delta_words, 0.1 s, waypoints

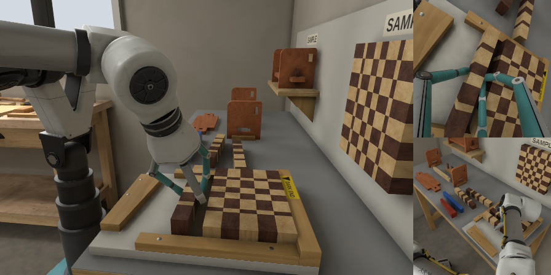R -18 274 464, 23 86 46, 96 -13 -23, 16, tips 0 -35 198, 3 2 198, -4 3 198. Camera 324, 0 31 95, 100 1 0

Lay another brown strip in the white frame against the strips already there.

R down 7 near 2 tipaway 2 open 23t500528492i467480480m534480480
